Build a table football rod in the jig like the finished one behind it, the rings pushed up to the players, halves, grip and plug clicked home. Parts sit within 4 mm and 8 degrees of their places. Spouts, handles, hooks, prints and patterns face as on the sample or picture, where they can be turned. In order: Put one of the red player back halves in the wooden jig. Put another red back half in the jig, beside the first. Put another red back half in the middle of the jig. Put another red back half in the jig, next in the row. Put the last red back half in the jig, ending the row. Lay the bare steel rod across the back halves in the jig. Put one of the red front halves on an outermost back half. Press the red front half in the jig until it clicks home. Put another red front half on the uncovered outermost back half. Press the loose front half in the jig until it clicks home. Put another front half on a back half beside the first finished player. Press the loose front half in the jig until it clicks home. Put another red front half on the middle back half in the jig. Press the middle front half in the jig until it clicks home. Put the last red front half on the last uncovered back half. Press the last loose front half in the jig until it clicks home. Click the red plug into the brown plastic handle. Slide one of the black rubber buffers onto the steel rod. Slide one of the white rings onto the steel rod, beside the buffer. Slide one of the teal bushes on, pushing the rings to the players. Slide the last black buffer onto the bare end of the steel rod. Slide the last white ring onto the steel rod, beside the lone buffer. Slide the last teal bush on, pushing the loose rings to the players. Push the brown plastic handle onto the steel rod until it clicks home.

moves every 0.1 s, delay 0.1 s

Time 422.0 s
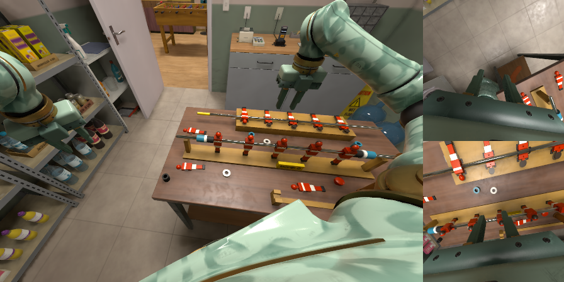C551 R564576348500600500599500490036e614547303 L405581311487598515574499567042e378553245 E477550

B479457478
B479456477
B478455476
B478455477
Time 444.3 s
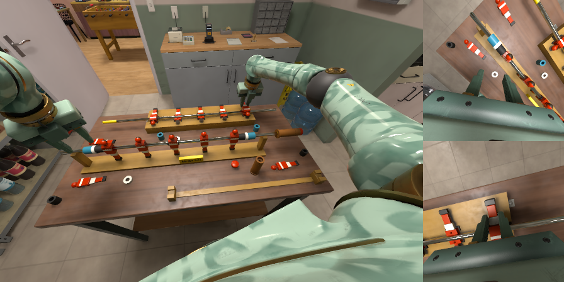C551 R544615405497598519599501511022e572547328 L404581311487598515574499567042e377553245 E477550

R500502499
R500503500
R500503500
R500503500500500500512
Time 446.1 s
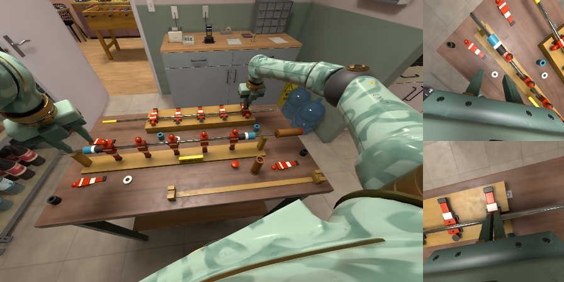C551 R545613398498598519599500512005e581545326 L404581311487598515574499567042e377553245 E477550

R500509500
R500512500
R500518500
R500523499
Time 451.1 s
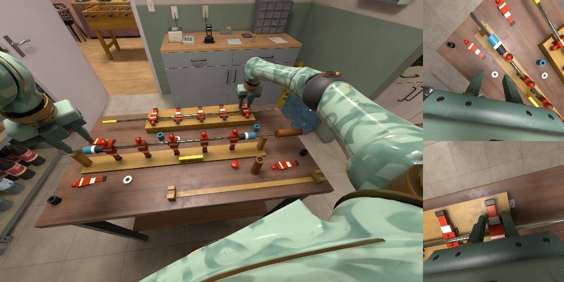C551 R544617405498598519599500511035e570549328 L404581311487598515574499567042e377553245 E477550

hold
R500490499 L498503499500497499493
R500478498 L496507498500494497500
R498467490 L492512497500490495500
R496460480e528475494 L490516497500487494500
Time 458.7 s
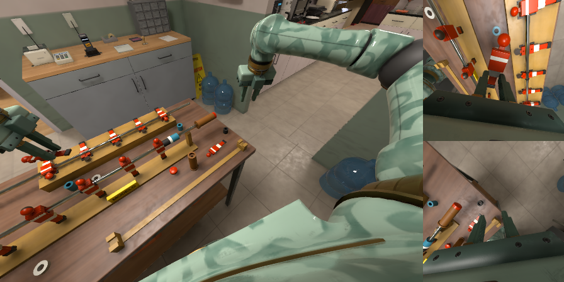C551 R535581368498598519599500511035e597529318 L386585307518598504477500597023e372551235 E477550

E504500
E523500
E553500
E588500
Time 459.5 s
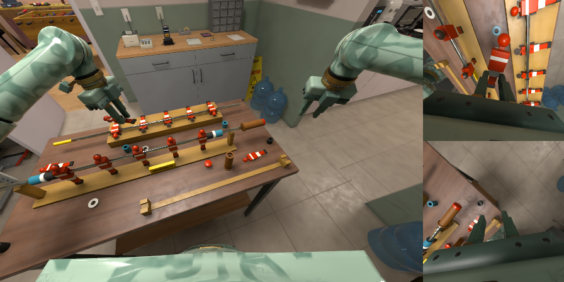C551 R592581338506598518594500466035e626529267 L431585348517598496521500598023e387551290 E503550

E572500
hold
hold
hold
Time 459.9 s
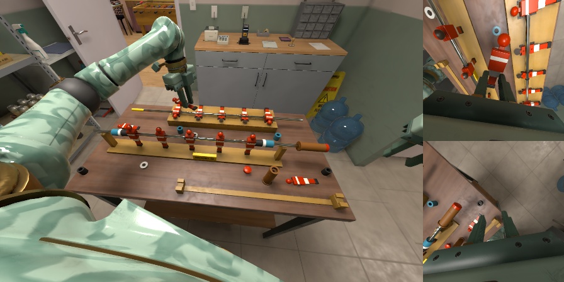C551 R625581297512598514576500435035e631529218 L478585365515598490555500583023e417551327 E524550

hold
hold
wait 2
L500501502500497501500
L499502505500493501500
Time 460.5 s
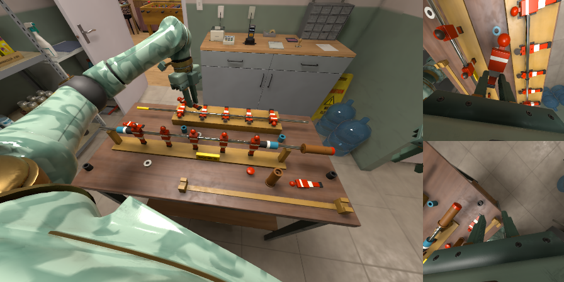C551 R626581295513598514574500433035e630529216 L481585365514598490557500582023e419551328 E525550

L499504508500488502500
L499505511500484502500
L500506513501482502500
L499507513501482503500
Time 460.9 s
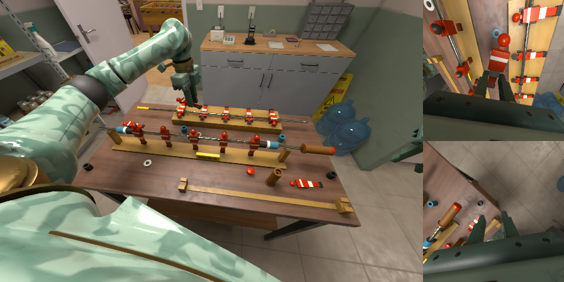C551 R626581295513598514574500433035e630529216 L481587369513599491543502590023e420551329 E525550

L499507513501482503500
L500507513501482502500
L500507513501481502500
L499506513501481502500
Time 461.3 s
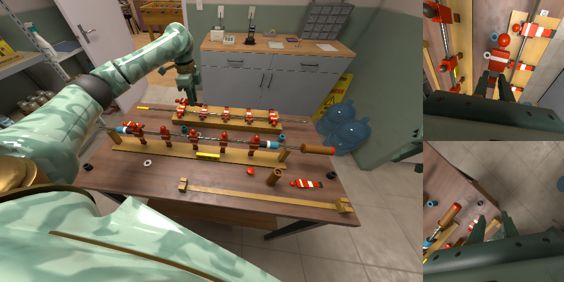C551 R626581295513598514574500433035e630529216 L481590375511599496517502599023e423551329 E525550

L499506512501481501500
L499507512501482501500
L499507513501482501500
L499506513501481501500
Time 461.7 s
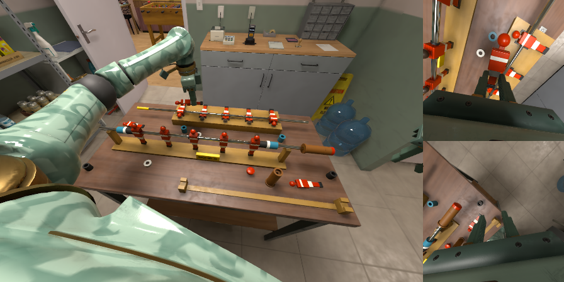C551 R626581295513598514574500433035e630529216 L480593380510600499488502599023e425551330 E525550

L499506513501481501500
L500506513501482501500
L499506513502482500500
L500507513502481500500
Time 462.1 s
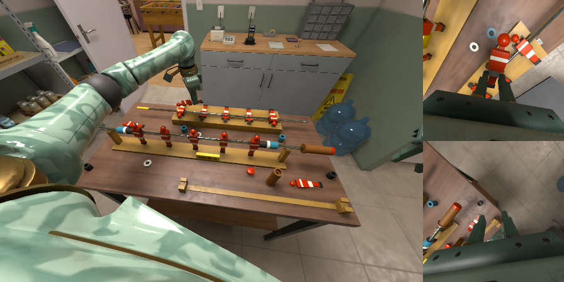C551 R626581295513598514574500433035e630529216 L480596386508600503461501592023e429551331 E525550

L499507512501481500500
L499507512501482500500
L499507512502482500500
L499507512502481500500
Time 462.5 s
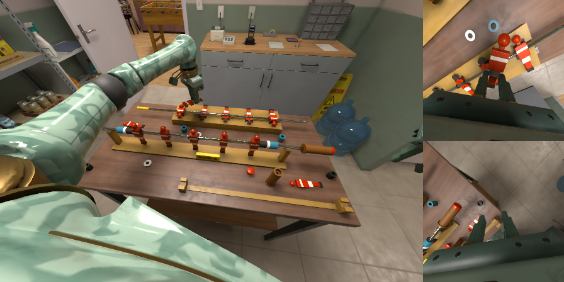C551 R626581295513598514574500433035e630529216 L480599392507600506437499578023e432551331 E525550

L499507511502481499500
L500508510502482499500
L500509510502482499500
L499508510502481499500
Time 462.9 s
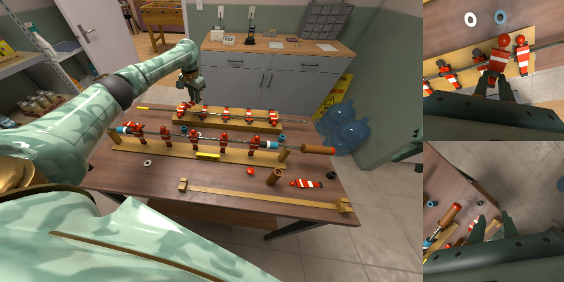C551 R626581295513598514574500433035e630529216 L480603397505599510418498557023e436552332 E525550

L499509509503481498500
L499509508503482498500
L500509506502483498500
L500509505502484499500
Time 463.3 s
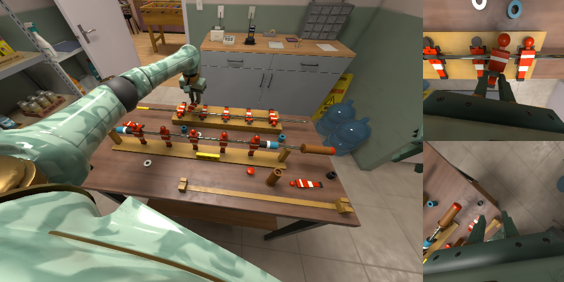C551 R626581295513598514574500433035e630529216 L479607401504599515405499532023e439553332 E525550

L500508503502488499500
L499505501501492499500
L499502500500496499500
hold
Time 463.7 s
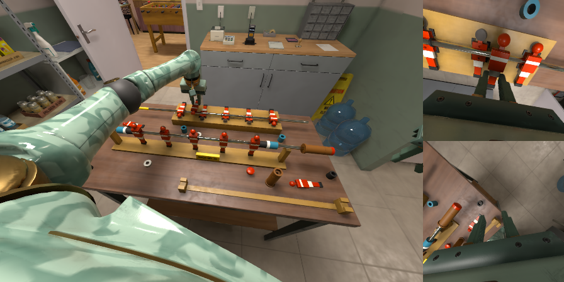C551 R626581295513598514574500433035e630529216 L479610403503598518401500514023e440555332 E525550

L500500499
hold
hold
hold
L506501500
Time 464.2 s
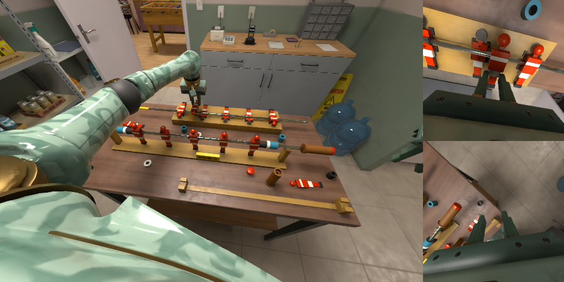C551 R626581295513598514574500433035e630529216 L479611403503598517401501513023e440555332 E525550

L514502499501499500500
L520503499
L521504499
L517505499
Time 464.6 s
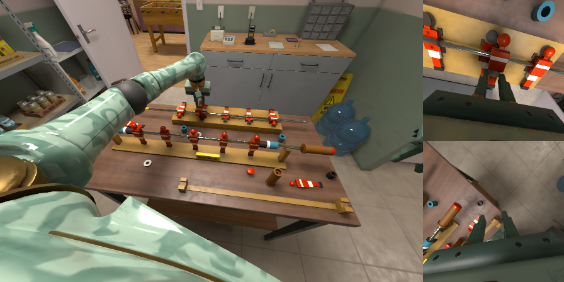C551 R626581295513598514574500433035e630529216 L486612402503598518401500512023e444555332 E525550

L510505500501500500500
L505504500
L502503499
hold
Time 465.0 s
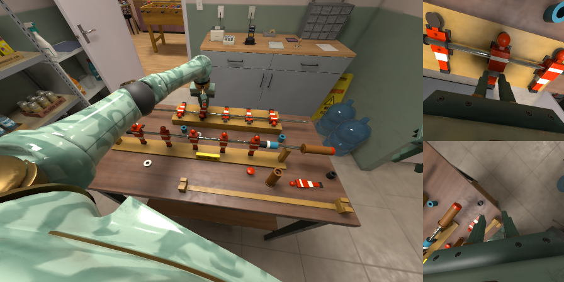C551 R626581295513598514574500433035e630529216 L490614402502598519401500512023e449556331 E525550

hold
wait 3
L499500501500500499500
L499502501
L500503500
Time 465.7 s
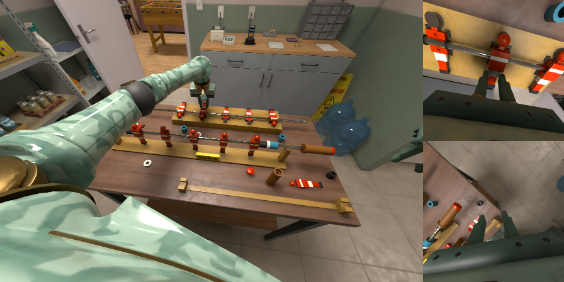C551 R626581295513598514574500433035e630529216 L489615403503598519401501512023e449556331 E525550

L500503500
L500503500
L500503500500500500512
hold
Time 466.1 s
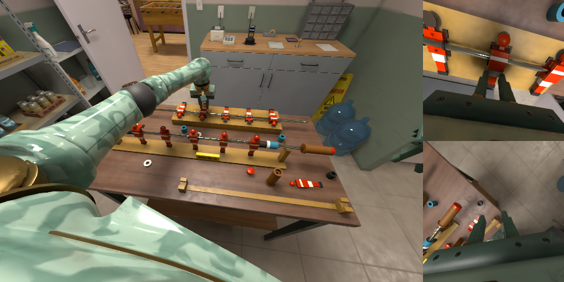C551 R626581295513598514574500433035e630529216 L490616403503598519401501512025e450557331 E525550

L500500499
hold
hold
hold
L500492500
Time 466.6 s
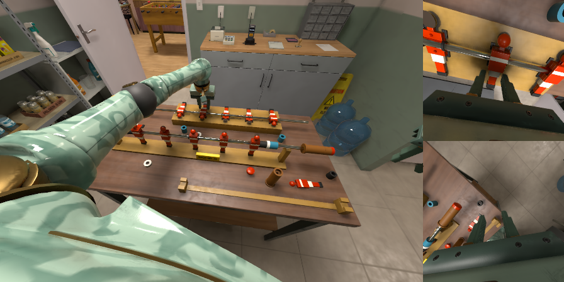C551 R626581295513598514574500433035e630529216 L490617403503598519401501512035e450557331 E525550

L500486499
L499487494
L497493488500500500473
L497497483
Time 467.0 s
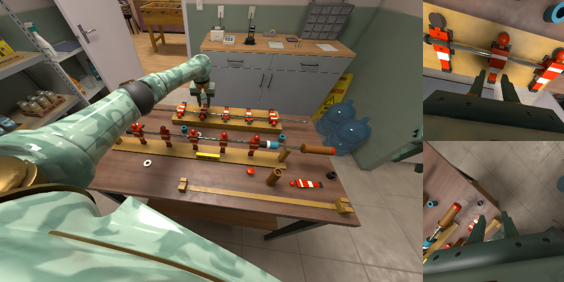C551 R626581295513598514574500433035e630529216 L490613402503598519401501512035e448556331 E525550

L497500482
L498503488
L499506495
L500507499
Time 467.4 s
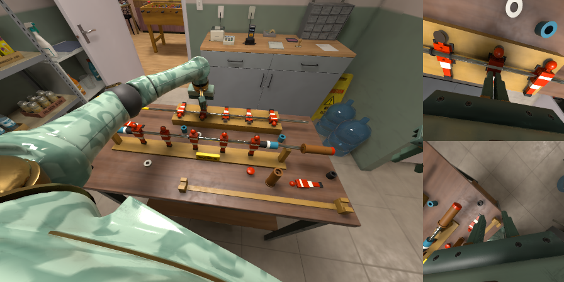C551 R626581295513598514574500433035e630529216 L489613396503598519401501512005e439558331 E525550

L500509500
L500512500
L500519500
L500524500
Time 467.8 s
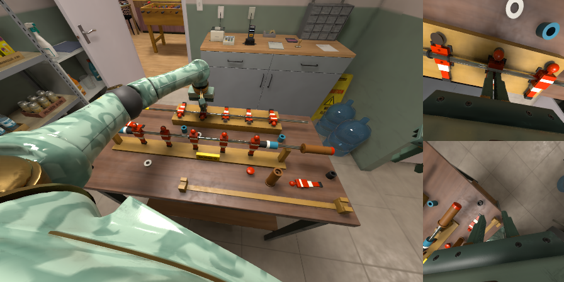C551 R626581295513598514574500433035e630530216 L489615396504598520401501512005e440559331 E525550

L499528499
L500528500
hold
hold
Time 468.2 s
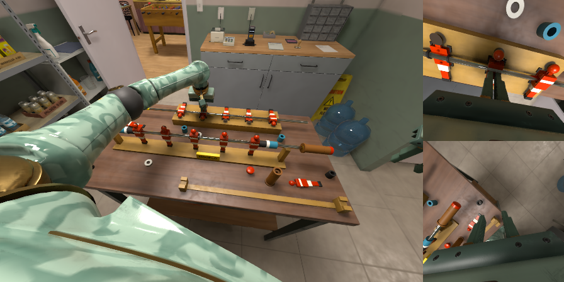C551 R627581295513598514574500433035e631530218 L489615397504598521401501512005e440559332 E525550

L500518500
L499508500
L500501500499501500500
L500496501500500500530
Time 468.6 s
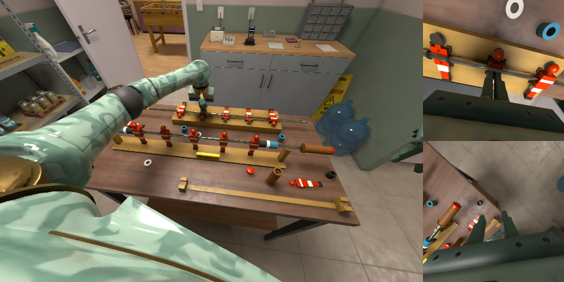C551 R626581295513598514574500433035e630530216 L489615396503598519401501512005e440559331 E525550

L500493504
L501494508
L503498514
L503503517
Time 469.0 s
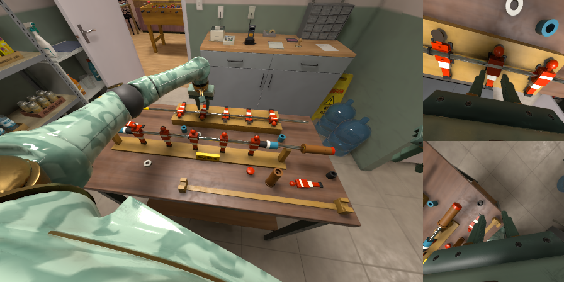C551 R626581295513598514574500433035e630529216 L489613397503598519401500512035e441557331 E525550

L502508511
L501511504
L500508500
hold
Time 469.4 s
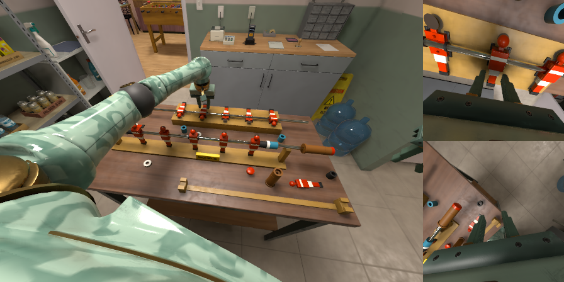C551 R626581295513598514574500433035e630529216 L490616402503598519401501512035e449557331 E525550

hold
L499500500500500500479
hold
hold
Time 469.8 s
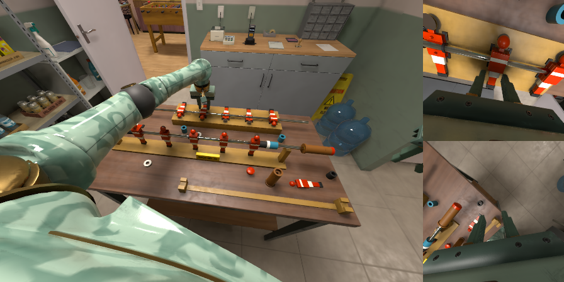C551 R626581295513598514574500433035e630529216 L489617402503598519401501512030e449558331 E525550

hold
hold
L500498500
L500497500
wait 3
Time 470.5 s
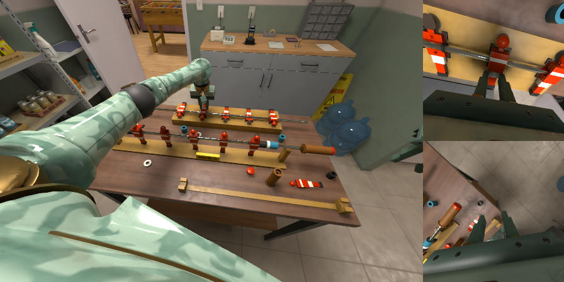C551 R626581295513598514574500433035e630529216 L489616402503598519401500512023e449558331 E525550

L500497499
L500496499
hold
L500498500
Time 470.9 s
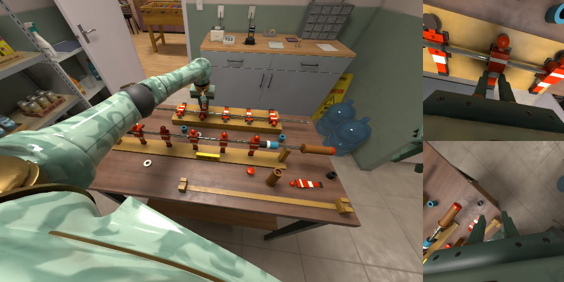C551 R626581295513598514574500433035e630529216 L490616402503598519401501512023e449557331 E525550

hold
hold
hold
hold
hold
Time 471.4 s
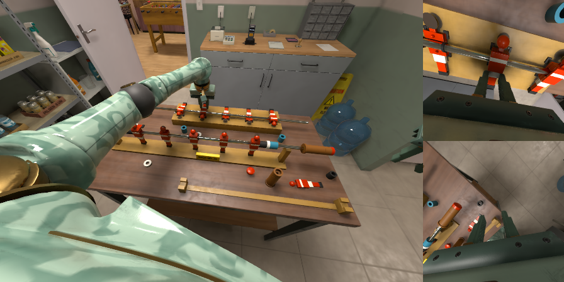C551 R626581295513598514574500433035e630529216 L490616402503598519401501512023e449557331 E525550

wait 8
L500498499
hold
hold
L499498499
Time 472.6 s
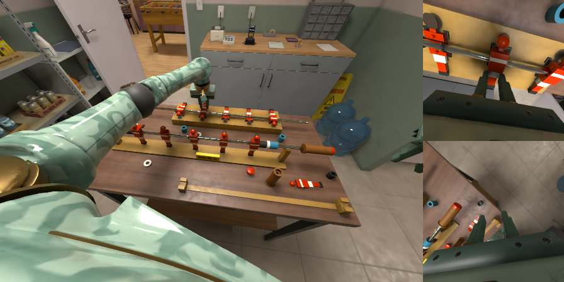C551 R626581295513598514574500433035e630529216 L490616402503598519401501512023e449557331 E525550

hold
L500498499500501500500
hold
L500499499500500500500
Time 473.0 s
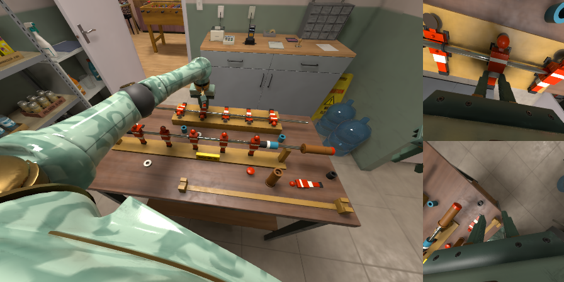C551 R626581295513598514574500433035e630529216 L490615402503598519401500512023e449557331 E525550

hold
hold
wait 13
L499499499
hold
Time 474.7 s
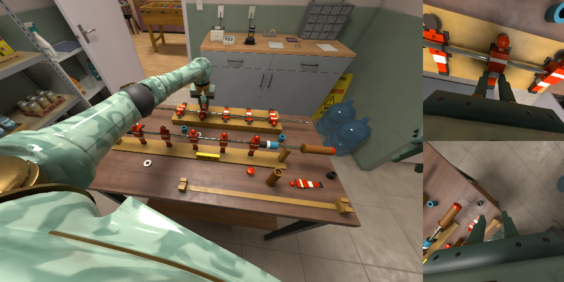C551 R626581295513598514574500433035e630529216 L490616402503598519401500512023e449557331 E525550

L499500499
L499501499
L499502499
L500503499
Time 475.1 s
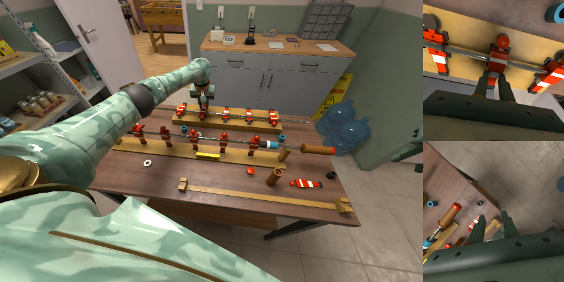C551 R626581295513598514574500433035e630529216 L489616402503598519401501512023e448558331 E525550

hold
hold
hold
L499500500
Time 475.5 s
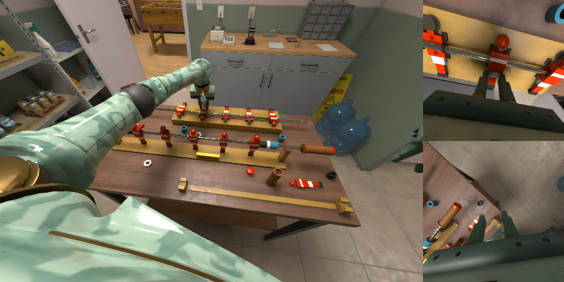C551 R626581295513598514574500433035e630529216 L489617402503598519401500513023e449558331 E525550

hold
hold
hold
L500500500500500500513
hold
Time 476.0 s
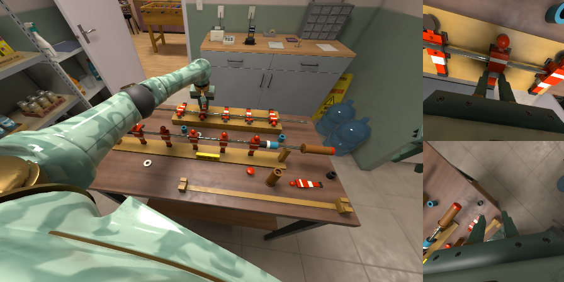C551 R626581295513598514574500433035e630529216 L489617402503598519401500512023e449558331 E525550

hold
hold
hold
hold
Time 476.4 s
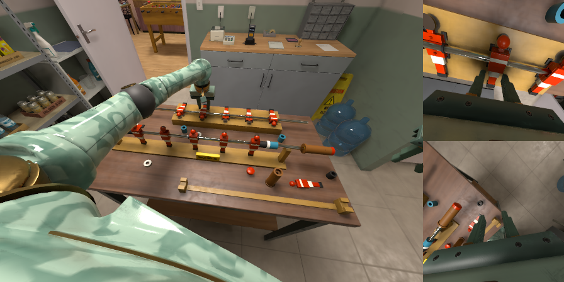C551 R626581295513598514574500433035e630529216 L489617402503598519401500512036e449558331 E525550

L499491499
L497482500e492490502
L486476502
L472477504
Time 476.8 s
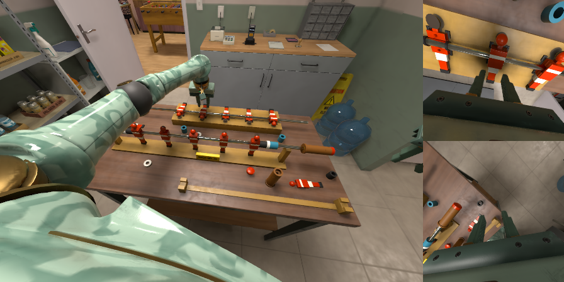C551 R626581295513598514574500433035e630529216 L488612402503598519401500513036e447556331 E525550

L459486505
L452495506
L452504507
L458510506
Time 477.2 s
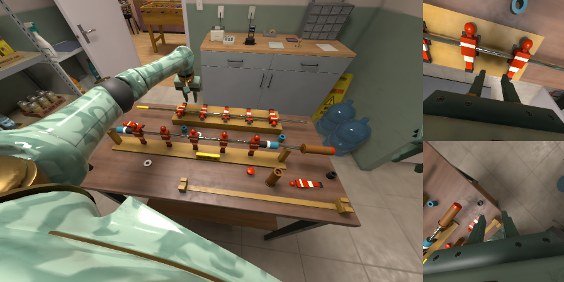C551 R626581295513598514574500433035e630529216 L471607405503598519401501512036e435554331 E525550

L472514503
L485514502
L494509501
hold
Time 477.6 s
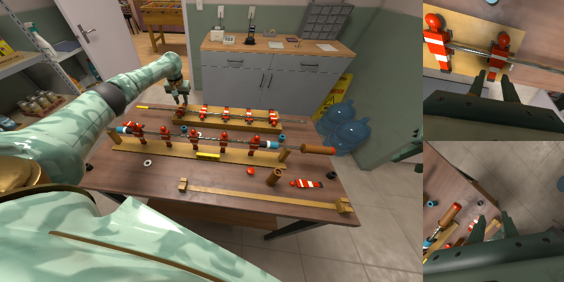C551 R626581295513598514574500433035e630529216 L460613406503598519401501512036e429556330 E525550

hold
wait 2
L501506499
L501512498500499500500
L500513498
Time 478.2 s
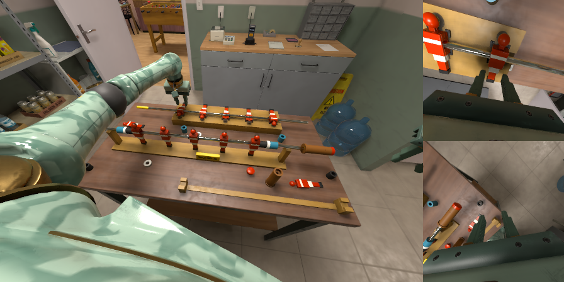C551 R626581295513598514574500433035e630529216 L460614406503598519401500512036e430557330 E525550

L500509499
L500504499
hold
hold
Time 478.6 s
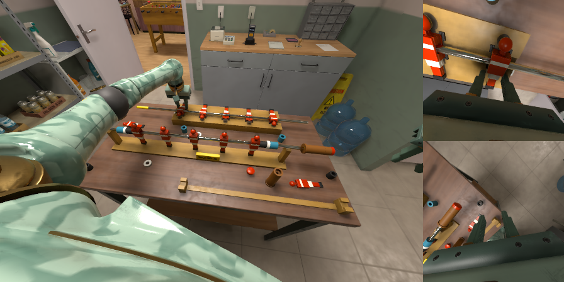C551 R626581295513598514574500433035e630529216 L460618406503598519401500512036e430558329 E525550

L500500500500500500479
hold
hold
hold
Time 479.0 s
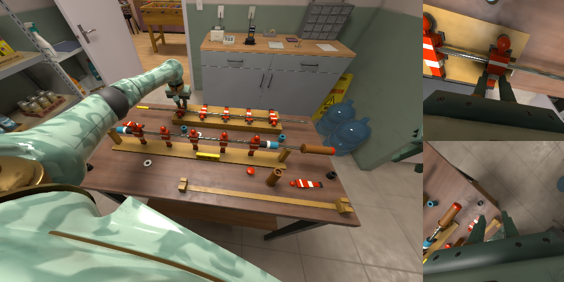C551 R626581295513598514574500433035e630529216 L460618406502598519401500512023e430559329 E525550

hold
hold
L500500499500500500512
hold
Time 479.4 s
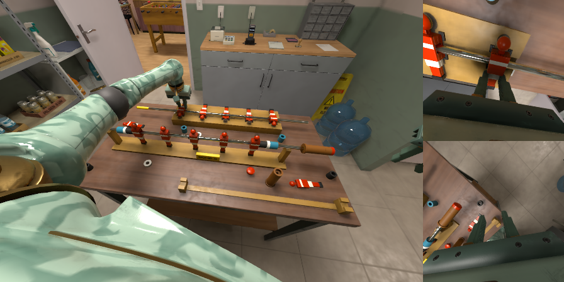C551 R626581295513598514574500433035e630529216 L460618406502598519401500512023e430559329 E525550

hold
hold
L500499500
hold
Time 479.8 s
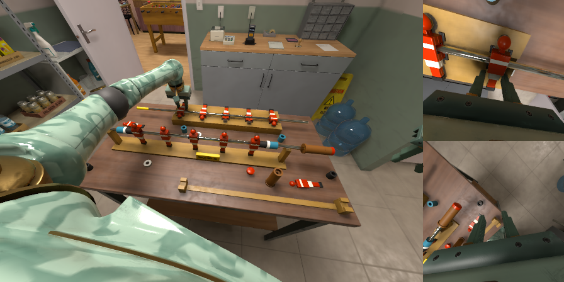C551 R626581295513598514574500433035e630529216 L460619406502598519401500512035e430559329 E525550

hold
hold
L500490499
L499481499500501500500
